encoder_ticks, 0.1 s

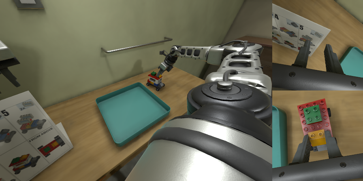R joints 70 97 -84 73 -73 55 -25, 366 -662 871, 41 -3 -91, -6 -100 0, 30. L joints 104 11 -79 80 -102 101 75, 522 13 1078, 39 6 -92, 14 -99 0, 30. Torso joints 361. Base. Head -50 40. Camera 95 -65 1243, 49 -58 -64, -76 -64 0
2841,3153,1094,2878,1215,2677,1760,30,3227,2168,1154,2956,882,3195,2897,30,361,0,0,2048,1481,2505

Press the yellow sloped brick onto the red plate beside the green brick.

2839,3149,1092,2872,1219,2674,1755,0,3227,2167,1154,2956,882,3195,2896,30,361,0,0,2048,1481,2505
